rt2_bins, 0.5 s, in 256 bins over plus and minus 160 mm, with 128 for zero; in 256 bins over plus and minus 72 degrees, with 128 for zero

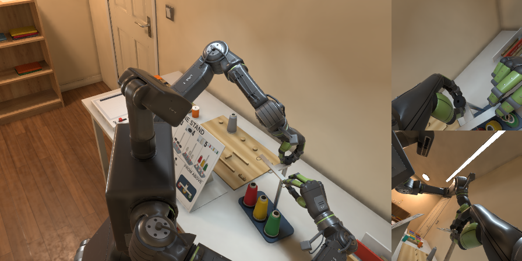R 462 17 257, -32 88 -34, -11 32 94, 3, tips 15 36 124, 24 53 126, 6 53 125, -10 43 56, -22 42 51. L 485 104 282, -1 -1 -100, -96 -30 1, 22, tips 15 -25 124, 24 -62 125, 6 -63 125, -10 -41 57, -22 -42 51. Base. Camera 81 -655 1008, 9 78 -61, 99 -10 2

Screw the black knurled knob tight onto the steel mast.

0 128 128 128 128 128 128 255 128 128 128 128 128 128 128 128 128 128 128 128 128 128 128 128 128 128 129 127 35 236 128 128 128 128 128 128 128 128 128 128 127 127 128 128 128 128 128 128
